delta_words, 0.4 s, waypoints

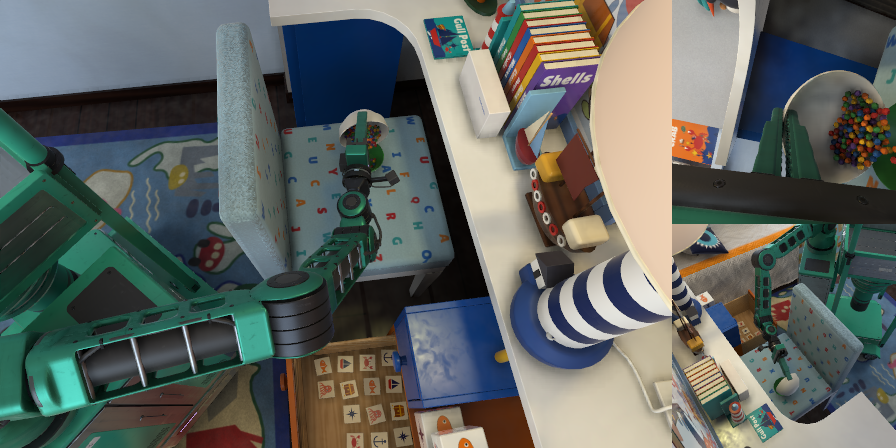R 62 894 677, 9 10 99, 13 99 -11, 5. Camera 1544, -1 92 40, 100 1 0

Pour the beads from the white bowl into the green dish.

R right 4 near 15 tipaway 7 tipleft 1 close 5
